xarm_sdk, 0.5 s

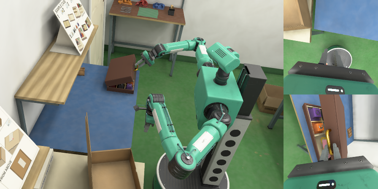R 549 -415 922, 71 15 -69, 69 2 72, 16. L 448 240 928, 11 0 -99, 1 -100 1, 22. Base. Camera 537 1350 2007, -2 -79 -61, -99 -7 13
right.set_servo_cartesian([549.1, -414.6, 922.5, 133.6, -5.1, 96.8])
right.set_gripper_position(122)
left.set_servo_cartesian([447.8, 240.1, 927.7, 179.6, -6.6, 0.6])
left.set_gripper_position(167)
base.move(0.0, 0.0, 0.0)

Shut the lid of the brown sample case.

right.set_servo_cartesian([539.9, -414.5, 904.8, 131.5, -5.3, 97.4])
right.set_gripper_position(121)
left.set_servo_cartesian([447.9, 240.4, 927.6, 179.6, -6.6, 0.6])
base.move(-0.2, 0.0, 0.0)
